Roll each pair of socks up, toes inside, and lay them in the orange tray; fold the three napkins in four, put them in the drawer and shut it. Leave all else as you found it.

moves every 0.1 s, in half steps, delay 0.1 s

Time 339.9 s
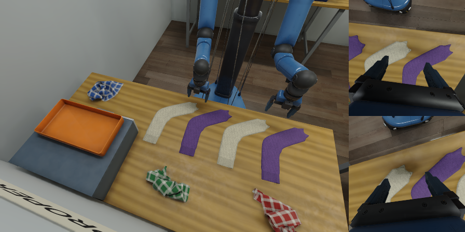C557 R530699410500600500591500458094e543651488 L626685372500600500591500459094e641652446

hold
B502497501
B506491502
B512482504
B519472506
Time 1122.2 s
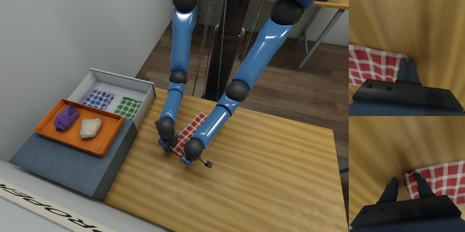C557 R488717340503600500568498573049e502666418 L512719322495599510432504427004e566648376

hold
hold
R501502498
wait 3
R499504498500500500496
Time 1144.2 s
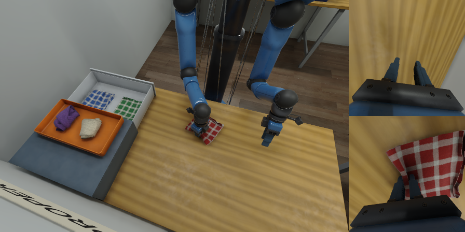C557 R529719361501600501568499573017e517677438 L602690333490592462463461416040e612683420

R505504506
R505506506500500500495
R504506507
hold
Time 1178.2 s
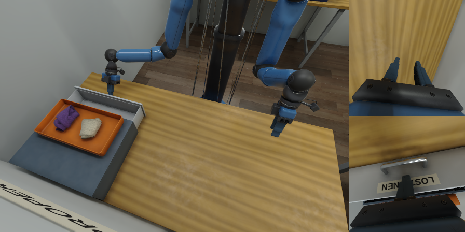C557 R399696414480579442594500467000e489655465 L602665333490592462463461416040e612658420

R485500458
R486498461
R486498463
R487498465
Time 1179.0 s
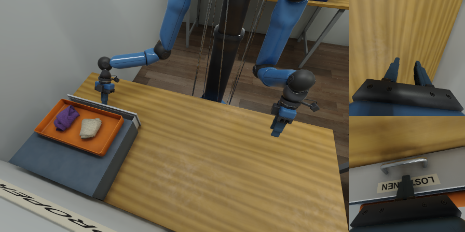C557 R393696399480579442594500467000e480652459 L602665333490592462463461416040e612658420

R496500486
hold
R499500496
hold
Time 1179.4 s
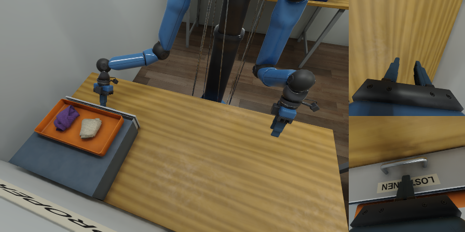C557 R392696396480579442594500467000e479651457 L602665333490592462463461416040e612658420

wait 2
R499500498
R497500495
R498500493
R498500493
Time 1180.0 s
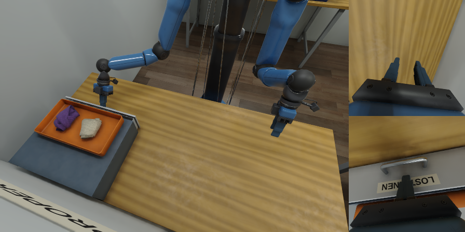C557 R392696395480579442594500467000e479651457 L602665333490592462463461416040e612658420

R498500493
R498500493
R497500495
R499498496
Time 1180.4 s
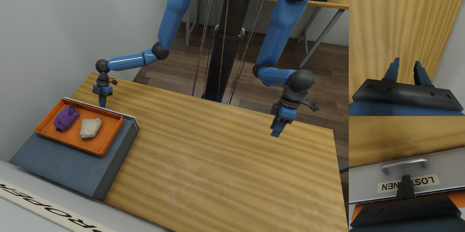C557 R391696394480579442594500467000e478651456 L602665333490592462463461416040e612658420

R499498496
R497500495
R497500495
R499500496
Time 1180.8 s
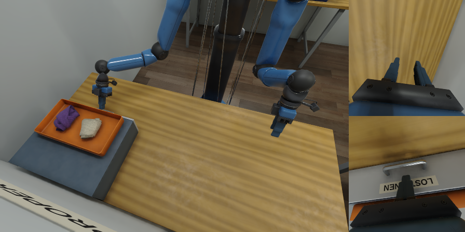C557 R391696393480579442594500467000e477650456 L602665333490592462463461416040e612658420

R499500496
R497498495
R497498495
R498498493
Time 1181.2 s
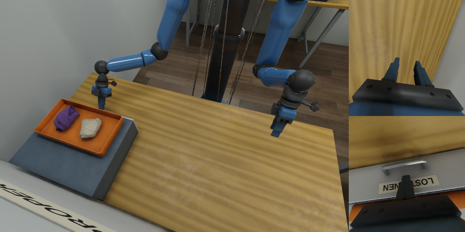C557 R391696392480579442594500467000e477650455 L602665333490592462463462416040e612658420

R500500494
R499500496
R499500496
R497500495
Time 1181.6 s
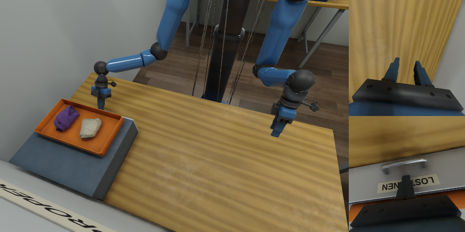C557 R390696390480579442594500467000e476650455 L602665333490592462463462416040e612658420

R497500495
R498500493
R496500491
R500500500
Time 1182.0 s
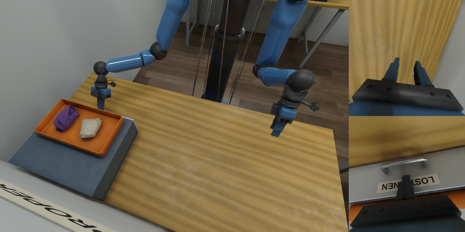C557 R390696390480579442594500467000e476649454 L602665334490592462463461416040e612658420

hold
hold
hold
hold
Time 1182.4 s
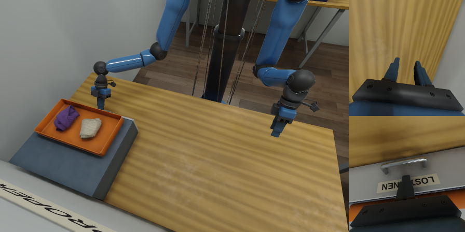C557 R390696390480579442594500467000e476649455 L602665333490592462463462416040e612658420

hold
R501498502
R504494509500500500510
R511488520500500500506
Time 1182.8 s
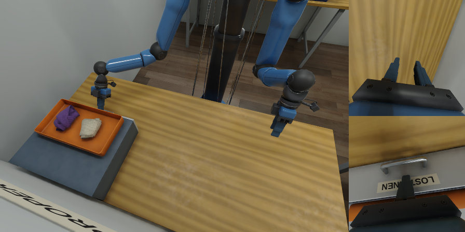C557 R390696390480579442594500467000e476649455 L602665333490592462463461416040e612658420

R516478530500500500510
R524470538
R532466542500500500513
R538464542
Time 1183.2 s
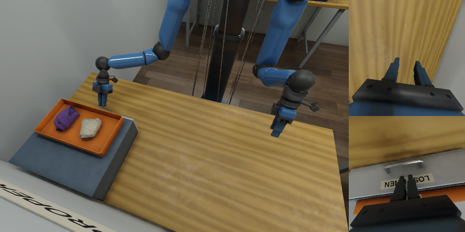C557 R394692396480579442594500467010e480652458 L602665333490592462463462416040e612658420

R541460539500500500525
R544460535
R546460534500500500511
R549462533
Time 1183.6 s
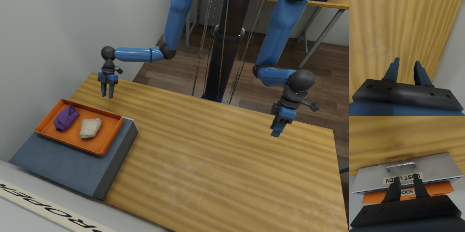C557 R402683405479579442594500467035e489655462 L602665333490592462463462416040e612658420

R551464531500498500509
R554466528
R555466526500500500508
R555466524
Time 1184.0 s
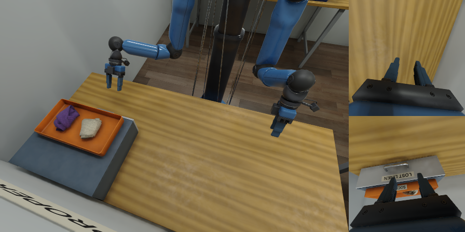C557 R414675412479579442594501467055e498657466 L602665333490592462463462416040e612658420

R554468522499500498505
R547474518
R535480514
R524486511
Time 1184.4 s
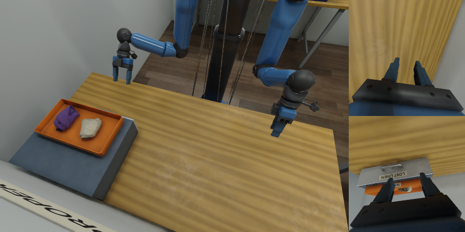C557 R425668417479579442594500467068e507658468 L602665333490592462463461416040e612658420

R513492506
R506498502
R502500501500500500503
hold
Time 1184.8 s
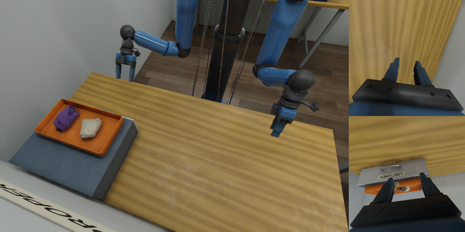C557 R429666418480579442594500467068e509658469 L602665333490592462463461416040e612658420

hold
hold
hold
hold
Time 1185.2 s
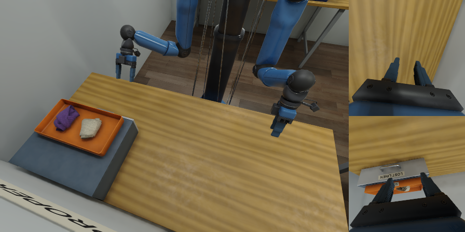C557 R429666418480579442594500467071e509658469 L602665333490592462463461416040e612658420

hold
hold
hold
hold
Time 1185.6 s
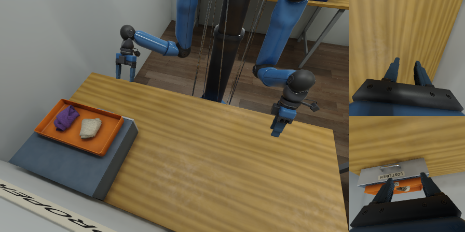C557 R429666418480579442594500467071e509658469 L602665333490592462463462416040e612658420

hold
hold
hold
hold
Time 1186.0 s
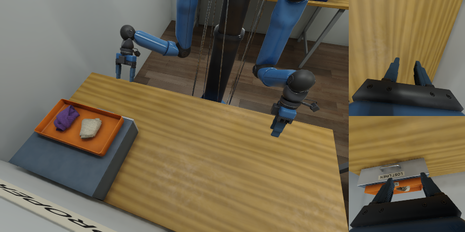C557 R429666418480579442594500467071e509658469 L602665333490592462463462416040e612658420

done
